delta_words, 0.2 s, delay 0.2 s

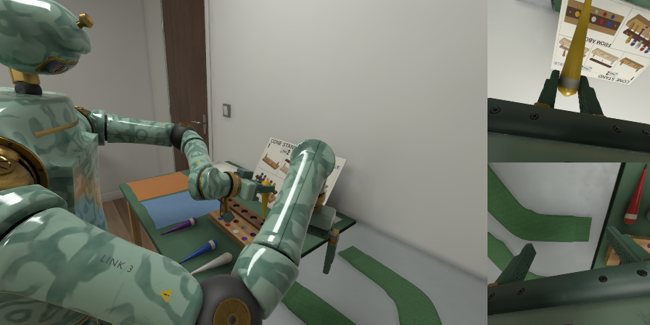R 124 348 416, -2 100 0, -84 -2 55, 110. L 72 293 643, 77 28 58, -60 0 80, 29. Base. Camera 520, 1 32 95, 100 -2 0

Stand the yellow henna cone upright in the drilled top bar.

R right 0 L down 49 tipaway 0 close 3 B500500500
